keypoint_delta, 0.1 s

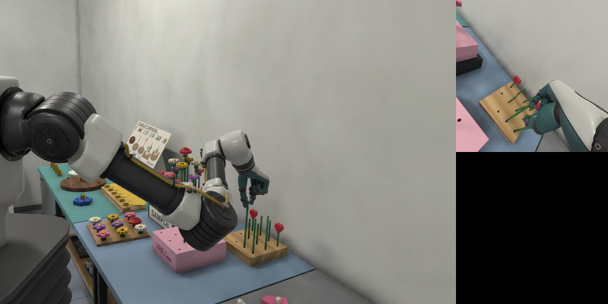R 85 406 1118, 0 100 0, 61 0 79, 7, tips 15 31 124, 15 63 125, 6 44 73, -10 40 66, -21 40 59. Base. Camera 587, 1 22 98, 100 -5 0

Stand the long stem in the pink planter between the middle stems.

R500488501t500499500i500500500m500500501r500500500l500499500
